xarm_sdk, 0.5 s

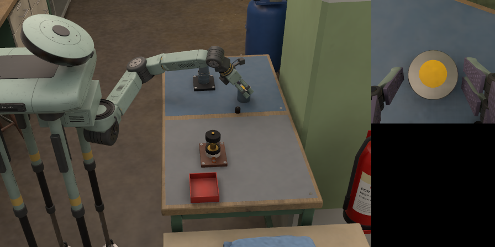R 813 296 62, 52 27 -81, 45 -89 -1, 75. Base. Camera 611 -1439 1196, -3 79 -61, 100 1 -3
arm.set_servo_cartesian([813.2, 295.5, 62.4, -179.5, -36.0, 26.5])
arm.set_gripper_position(533)
base.move(0.0, 0.0, 0.0)

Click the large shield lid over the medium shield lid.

arm.set_servo_cartesian([815.6, 296.2, 54.0, -179.6, -36.2, 26.5])
arm.set_gripper_position(336)
base.move(-0.2, 0.0, 0.0)
